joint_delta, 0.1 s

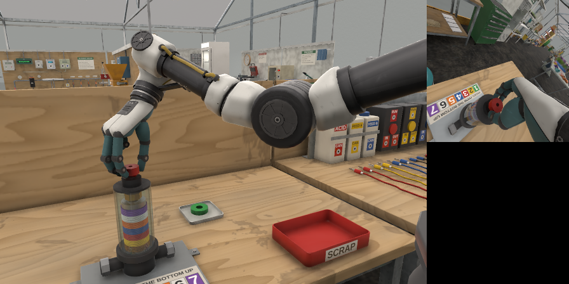R joints 60 9 56 43 -105 -68, 618 -212 219, 1 0 -100, 23 97 0, 27, tips 18 26 124, 24 68 125, 6 68 125, -9 42 57, -22 41 51. Torso joints 413. Base. Camera 227 232 413, 41 -88 -24, -91 -41 -1

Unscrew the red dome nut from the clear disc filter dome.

R475503547497511562508t498495500i500504500m500505500r500500500l501499501 B500500500
